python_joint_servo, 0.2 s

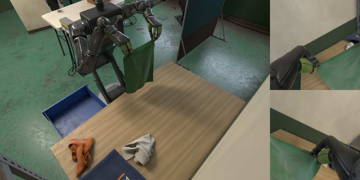R joints 70 25 -33 123 38 -109 58, 493 -96 1236, 33 24 -91, 94 -1 34, 0, tips 10 41 124, 22 50 125, 4 57 125, -12 47 122, -27 49 109. L joints 123 48 -98 124 63 -67 88, 492 101 1235, 34 -25 -91, -94 0 -35, 0, tips 16 -38 126, 20 -54 127, 4 -52 126, -13 -46 122, -27 -49 109. Torso joints 475. Base. Camera 1184 -591 1849, -53 39 -76, 63 77 -5
right.servo_j([1.223, 0.430, -0.572, 2.142, 0.672, -1.895, 1.005])
right.gripper.move(0.000)
right.move_thumb(0.010, 0.041, 0.124)
right.move_index(0.022, 0.050, 0.125)
right.move_middle(0.004, 0.057, 0.125)
right.move_ring(-0.012, 0.047, 0.122)
right.move_little(-0.027, 0.049, 0.109)
left.servo_j([2.147, 0.836, -1.709, 2.157, 1.093, -1.166, 1.538])
left.gripper.move(0.000)
left.move_thumb(0.016, -0.038, 0.126)
left.move_index(0.020, -0.054, 0.127)
left.move_middle(0.004, -0.052, 0.126)
left.move_ring(-0.013, -0.046, 0.122)
left.move_little(-0.027, -0.049, 0.109)
torso.move(0.475)
base.move(0.000, 0.000, 0.000)

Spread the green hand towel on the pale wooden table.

right.servo_j([1.223, 0.430, -0.572, 2.141, 0.672, -1.895, 1.004])
right.move_thumb(0.016, 0.057, 0.118)
right.move_index(0.020, 0.038, 0.121)
right.move_middle(0.004, 0.054, 0.124)
right.move_ring(-0.012, 0.048, 0.122)
left.servo_j([2.147, 0.836, -1.709, 2.156, 1.093, -1.166, 1.537])
left.move_thumb(0.017, -0.059, 0.118)
left.move_index(0.019, -0.038, 0.121)
left.move_middle(0.004, -0.046, 0.123)
left.move_little(-0.028, -0.049, 0.109)
base.move(-0.013, 0.000, 0.012)
